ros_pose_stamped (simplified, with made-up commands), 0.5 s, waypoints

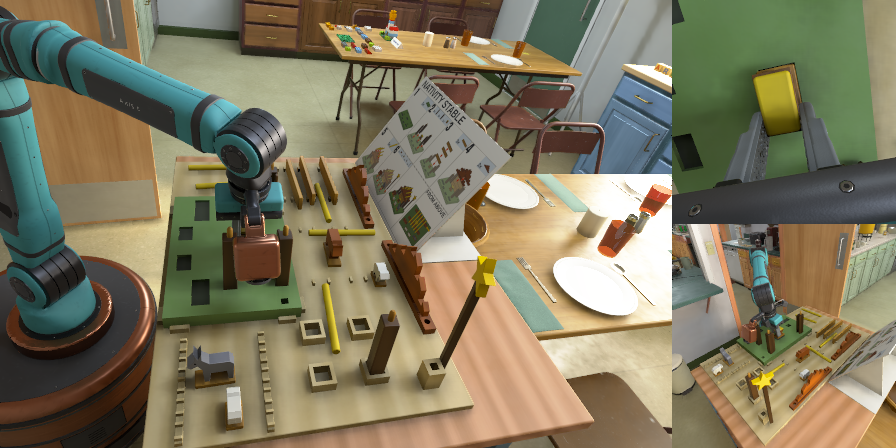R 616 -172 998, -5 21 -98, 96 27 0, 27. Base. Camera 735 -804 1530, 5 80 -60, 99 4 14
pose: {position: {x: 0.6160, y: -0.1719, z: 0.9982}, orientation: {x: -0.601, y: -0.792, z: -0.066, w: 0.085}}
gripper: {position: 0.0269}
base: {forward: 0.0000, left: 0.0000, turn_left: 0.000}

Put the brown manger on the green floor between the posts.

pose: {position: {x: 0.6159, y: -0.1731, z: 0.9947}, orientation: {x: -0.603, y: -0.791, z: -0.066, w: 0.084}}
gripper: {position: 0.0000}
base: {forward: 0.0000, left: 0.0001, turn_left: 0.000}
